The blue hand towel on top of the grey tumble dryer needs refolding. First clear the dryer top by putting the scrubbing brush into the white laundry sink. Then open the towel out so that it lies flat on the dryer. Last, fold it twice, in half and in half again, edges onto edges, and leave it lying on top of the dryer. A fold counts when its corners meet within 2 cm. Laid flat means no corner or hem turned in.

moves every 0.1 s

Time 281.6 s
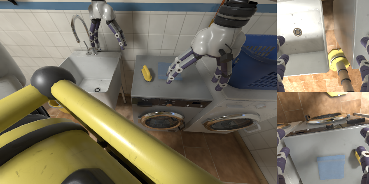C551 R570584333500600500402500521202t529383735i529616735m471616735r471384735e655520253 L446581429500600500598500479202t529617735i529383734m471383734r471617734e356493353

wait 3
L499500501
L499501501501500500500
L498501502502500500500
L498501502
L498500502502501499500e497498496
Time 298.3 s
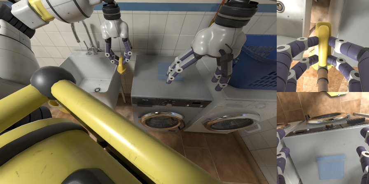C551 R570584333500600500402500521202t529383735i529616735m471616735r471384735e655520252 L468594394502600501600498508019t529523733i529479733m471478733r471522733e356536374

L446500493499504502500
L446500494499505502500
L446501494499505502500
L446501494499504502500
L446502494499504502500
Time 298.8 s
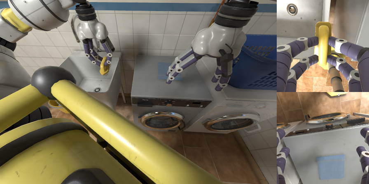C551 R570584333500600500402500521202t529383735i529616735m471616735r471384735e655520252 L439593391502600501600498499019t529523733i529479733m471478733r471522733e333548359

L447506495499504503500
L447512497499504503500
L452522502499503502500
L457531506
L463538509
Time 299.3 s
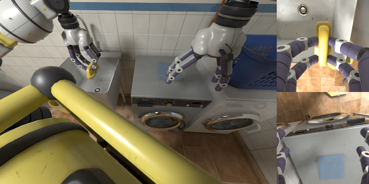C551 R570584333500600500402500521202t529383735i529616735m471616735r471384735e655520252 L413604391502600500600498494019t529523733i529479733m471478733r471522733e316562341

L469543510500500502500
L474547510e486517476
L478549508e489518479
L486551506
L493552503
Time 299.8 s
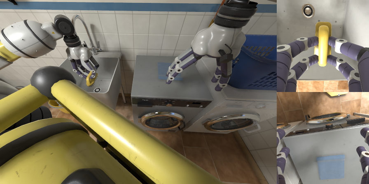C551 R570584333500600500402500521202t529383735i529616735m471616735r471384735e655520253 L402631396500600499600500493019t529523733i529479733m471478733r471522733e309570329

L496555500
L498554500
L499555499e496504492
L500555499e497506493
L500554499
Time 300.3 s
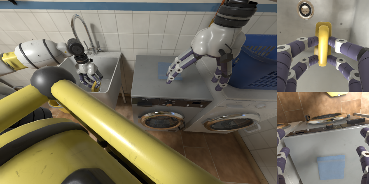C551 R570584333500600500402500521202t529383735i529616735m471616735r471384735e655521253 L401660396499600499600501494019t529524733i529479733m471478733r471522733e307572326

L501553500
L499553499
L499549500e501501502
L499540499e501502502
L500529499
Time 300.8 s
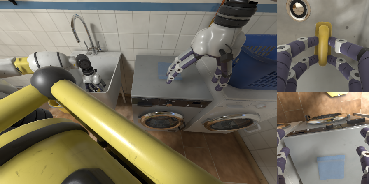C551 R570584333500600500402500521202t529383735i529616735m471616735r471384735e655520253 L401685396499600499600501493019t529523733i529479733m471478733r471522733e309570330

L500520499
L500514499
L500507499
hold
hold
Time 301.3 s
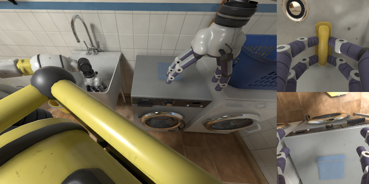C551 R570584333500600500402500521202t529383735i529616735m471616735r471384735e655520253 L401690396500600500600500493019t529523733i529479733m471478733r471522733e310569331

hold
L500501501
L500502501
L500504500
L500504500
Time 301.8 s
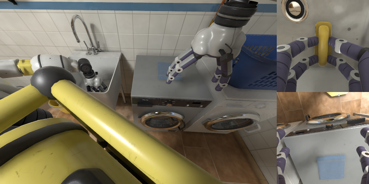C551 R570584333500600500402500521202t529383735i529616735m471616735r471384735e655520253 L401691396500600500600500493019t529523733i529479733m471478733r471522733e310569331

L500505500
L500505500
L500505500
L500504500
L500504500
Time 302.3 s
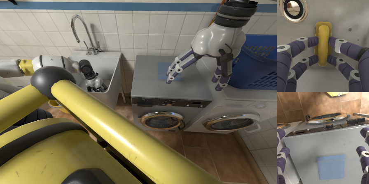C551 R570584333500600500402500521202t529383735i529616735m471616735r471384735e655520253 L401694396500600500600500493019t529523733i529479733m471478733r471522733e311569332

L500505500
L500500500
hold
hold
hold
hold
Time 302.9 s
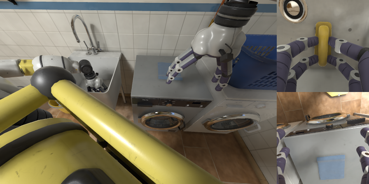C551 R570584333500600500402500521202t529383735i529616735m471616735r471384735e655520253 L401694396500600500600500493019t529523733i529479733m471478733r471522733e311569333

hold
Lt500490497i500516494m500517494r500484494
Lt500500499i500501500m500501500r500499500
Lt500502500i500498500m500498500r500502500
Lt500504500i500496500m500496500r500503500
Lt500510500i500487500m500488500r500511500
Lt500519501i500479501m500480501r500520501
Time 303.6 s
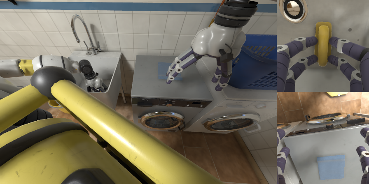C551 R570584333500600500402500521202t529383735i529616735m471616735r471384735e655520253 L401694396500600500600500493036t529532733i529470733m471470733r471530733e311569332

Lt500514501i500484501m500484501r500516501
Lt500507501m500491501r500509501
Lm500498500
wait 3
R501500500501499501500t500512500i500488500m500488500r500512500 L500494500t500495500i500504500m500504500r500495500
R502499500502498501500 L500487500
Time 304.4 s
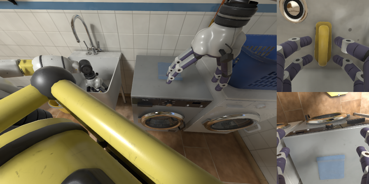C551 R571584333500600501402499520202t529386735i529614735m471614735r471386735e655520252 L401693396500600500600500493058t529542734i529458734m471458734r471542735e311569332

R503499499503497502500t500511500i500489500m500489500r500511500 L500476500m500504500
R504498499505496504500t500506499i500490499m500490499r500510499 L500466500t500496499i500507499m500507499r500493499
R506498499507495505500t500505500i500489500m500489500r500511500 L500456500t500499500i500500501m500500501r500499500
R508497498508494506500t500505500i500489500m500489500r500511500 L501448500t500501500i500500501m500500501e495503491
R507498498508493506500t500507500i500489500m500489500r500511500 L501446499i500498501m500498501e498505495
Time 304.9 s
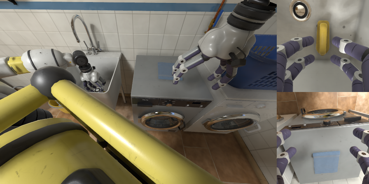C551 R573582333492599511401491511168t529401735i529594735m471594735r471406735e663524245 L401672396501600501600499493048t529537734i529463735m471463735r471536734e307570326

R507499499508493506500t500508500i500489500m500489500r500511500 L500447501
R507497499508493506500t500508500i500489500m500489500r500511500 L501446502r500501500
R508498498509494505500t500508500i500488500m500488500r500511500 L501446500
R507498499509494505500t500509500i500488500m500488500r500511500 L501447500e504498509
R507498499509494505500t500509500i500488500m500488500r500511500 L500446500e506498512
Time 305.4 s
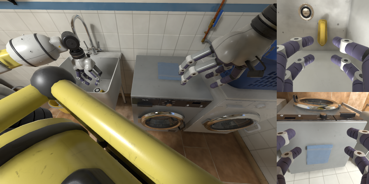C551 R576581333481595525402481495137t529414735i529577735m471577735r471423735e675533233 L402643396501600502600499493050t529538734i529462735m471462735r471538734e306570324

R508498499509493505500t500509500i500488500m500488500r500512500 L500446500e507495514
R508497498510493505500t500510500i500488500m500488500r500512500 L502446501e509491518
R508499498511493505500t500510500i500488500m500488500r500512500 L509447502498502501500e513489524
R508499499512493505500t500510500i500488500m500488500r500512500 L518451502498505502500
R509498500512493505500t500510500i500495500m500495500r500510500 L530458505499508502500
